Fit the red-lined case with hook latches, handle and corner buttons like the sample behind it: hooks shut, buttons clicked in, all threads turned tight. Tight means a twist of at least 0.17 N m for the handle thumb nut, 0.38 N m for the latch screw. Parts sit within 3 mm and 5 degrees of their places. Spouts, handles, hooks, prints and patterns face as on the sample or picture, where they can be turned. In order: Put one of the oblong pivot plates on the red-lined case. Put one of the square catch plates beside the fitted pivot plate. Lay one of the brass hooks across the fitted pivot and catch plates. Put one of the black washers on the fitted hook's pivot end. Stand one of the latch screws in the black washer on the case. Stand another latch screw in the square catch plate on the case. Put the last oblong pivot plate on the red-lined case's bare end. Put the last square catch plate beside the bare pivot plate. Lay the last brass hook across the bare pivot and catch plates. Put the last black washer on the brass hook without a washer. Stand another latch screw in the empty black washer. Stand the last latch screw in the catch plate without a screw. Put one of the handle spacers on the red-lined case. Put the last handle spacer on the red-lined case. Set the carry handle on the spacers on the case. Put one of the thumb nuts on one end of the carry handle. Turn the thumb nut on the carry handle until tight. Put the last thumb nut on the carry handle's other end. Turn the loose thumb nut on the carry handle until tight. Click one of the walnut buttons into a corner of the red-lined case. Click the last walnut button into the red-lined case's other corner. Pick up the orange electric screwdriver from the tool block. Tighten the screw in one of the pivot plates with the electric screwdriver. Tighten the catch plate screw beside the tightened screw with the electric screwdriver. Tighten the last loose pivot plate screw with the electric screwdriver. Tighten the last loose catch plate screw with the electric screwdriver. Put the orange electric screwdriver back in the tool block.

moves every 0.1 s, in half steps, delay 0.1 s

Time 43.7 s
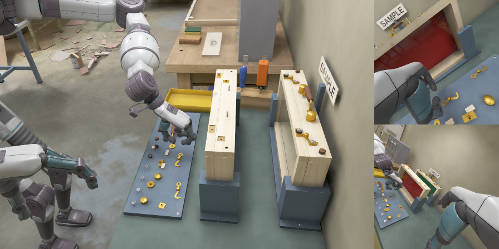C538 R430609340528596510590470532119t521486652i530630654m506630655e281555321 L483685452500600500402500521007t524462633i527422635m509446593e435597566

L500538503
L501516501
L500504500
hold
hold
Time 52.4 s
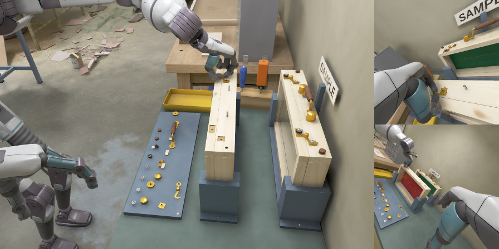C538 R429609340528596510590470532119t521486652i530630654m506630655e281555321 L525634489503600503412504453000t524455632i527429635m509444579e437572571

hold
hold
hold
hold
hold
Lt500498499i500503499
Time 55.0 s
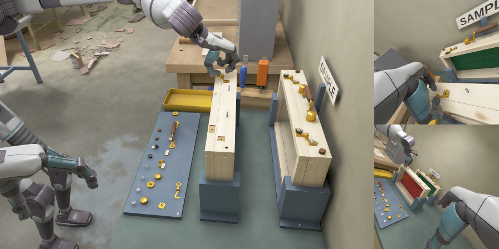C538 R429609340528596510590470532119t521486652i530630654m506630655e281555321 L525627489504600503412504453008t524462634i526422635m509445592e437569572

L438456499500508500500e490474538
L409468499501512501500e485482548
L393488499500514503500e484494552
L391490498500514503500e483494551
L390498496499516504500e484498544
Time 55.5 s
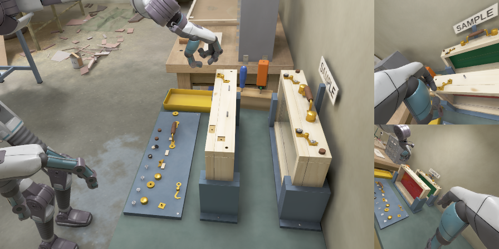C538 R429609340528595510590470532119t521486652i530630654m506630655e281555321 L504619488504600502408505462008t524462634i526422635m509445592e433565585

L390494496500516503500e484498538
L388498495501514504500e487500532
L390498493500514506500e488500525
L393514488500516506500e493506518
L401530476500518503500e499514504
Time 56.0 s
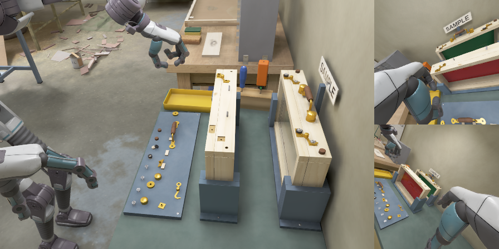C538 R429608340528595510590470532119t521486652i530630654m506630655e281555321 L471619486503600501403503477008t524462634i526422635m509445592e430565593

L418556462500520503500e506528486
L442572450500518503500e513536470
L462588445500516506500e516544459
L479592442500516503500e515550458
L488592442499516501500e512552455
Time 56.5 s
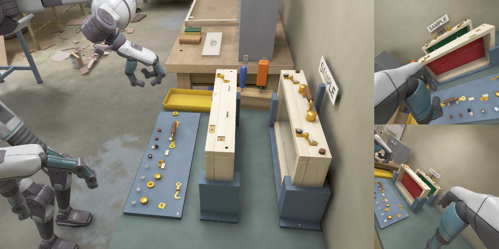C538 R429609340528596510590470532119t521486652i530630654m506630655e281555321 L457636474502600501400502491008t524462634i526422635m509445592e433575585

L489596443499516501500e509554455
L492596446499514501500e507552456
L492598449499514501500e505552462
L492604457499516501500e499556470
L496606470497516500500e493556482
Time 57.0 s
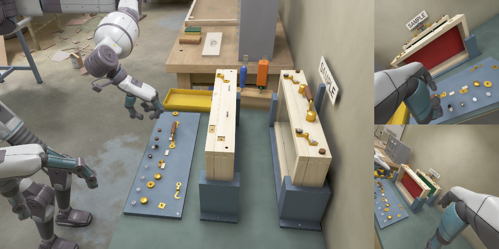C538 R429609340528596510590470532119t521486652i530630654m506630655e281555321 L455665459500600501400500507008t524462634i526422635m509445592e435589573

L499604484497514500500e490554493
L499598496497510500500e489550497
L500580500497506500500e489540500
L501556501e492528500
L501530501
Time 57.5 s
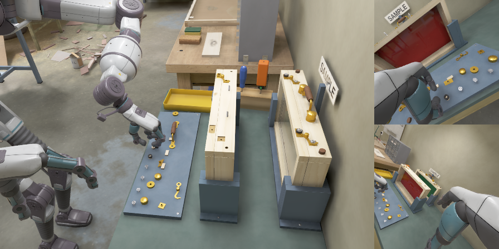C538 R430608340528596510590470532119t521486652i530630654m506630655e281555321 L454686457500600500401499515008t524462634i526422635m509445592e432600571

L500512500
hold
hold
L499504490
L499510482
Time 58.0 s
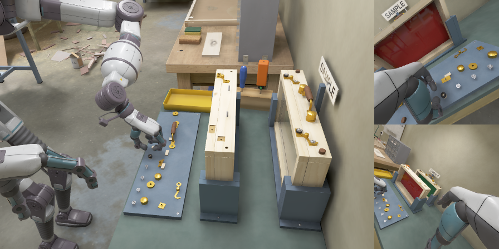C538 R429608340528596510590470532119t521486652i530630654m506630655e281555321 L454690455500600500401500515008t524462634i526422635m509445592e432602571

L497516480
L499518484
L499518490
L500516497
L500510500
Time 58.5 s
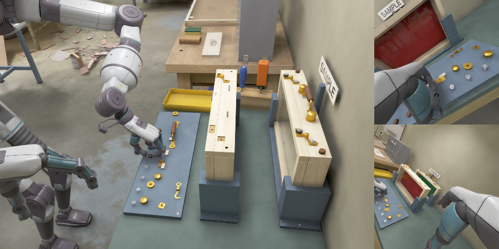C538 R429609340528596510590470532119t521486652i530630654m506630655e281555321 L454694452500600500401500515008t524462634i526422635m509445592e432605567

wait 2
Lt500497500i500502500
Lt500494500i500505500
hold
Li501505500
Lt500502500i500502500
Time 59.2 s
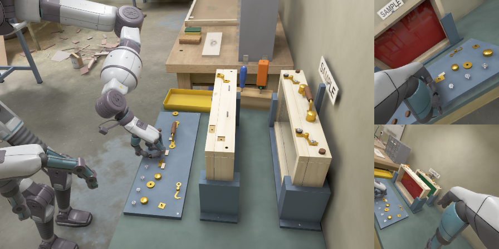C538 R429609340528596510590470532119t521486652i530630654m506630655e281555321 L454694452500600500401500515001t524457634i527426636m509445592e432605567

Lt500500499i500502499
Lt500497498i500503498m500500496
hold
Lt501495498i501504498m500500496
Lm500500496
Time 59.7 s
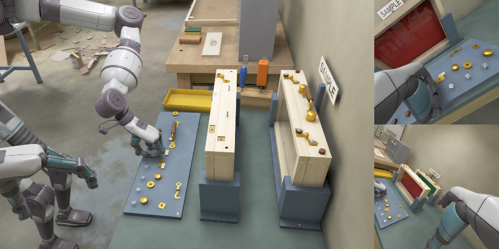C538 R429609340528596510590470532119t521486652i530630654m506630655e281555321 L454694452500600500401500515001t524458633i527427636m509445588e432605567

Lm500500496
Lm500500496
Lm500500496
hold
L500494500m500500496
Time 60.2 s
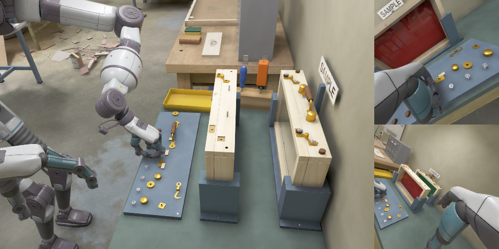C538 R429609340528596510590470532119t521486652i530630654m506630655e281555321 L454694452500600500401500515001t524458633i527427636m509445583e432605567

L500488500
L500480500e506484500
L500472500m500499499e507478501
L500450500e508470506
L500428503e510462510
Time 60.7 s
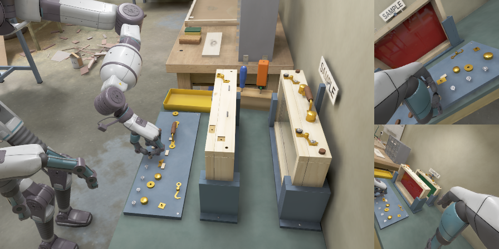C538 R429609340528596510590470532119t521486652i530630654m506630655e281555321 L454689452500600500401500515002t525458633i527427636m509445579e433601568

L501410507e510452516
L501404513e507446521
L504402527e504442535
L508408543e498442549
L509412552e494444557
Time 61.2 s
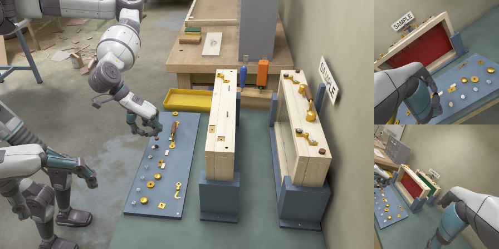C538 R429609340528596511590470532119t521486652i530630654m506630655e281555321 L455662458500600500401500515002t525458633i527427636m509444579e434587576

L511412557e488444562
L509416558e484448563
L511414559e480448562
L511416559e477450562
L514416560e474450562
